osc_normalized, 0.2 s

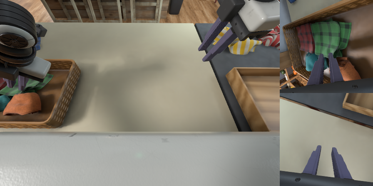R 426 -209 906, 21 0 -98, -96 -17 -21, 30. L 345 406 841, 0 67 -74, 0 -74 -67, 14. Base. Head 0 60. Camera 137 0 1147, 50 0 -87, 0 -100 0

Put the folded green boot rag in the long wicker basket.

[0.000, 0.000, 0.000, 0.000, 0.000, 0.000, 0.53, 0.012, -0.023, 0.019, 0.000, 0.000, 0.000, 0.72, 0.000, 0.000, 0.000, 0.000, 0.000]
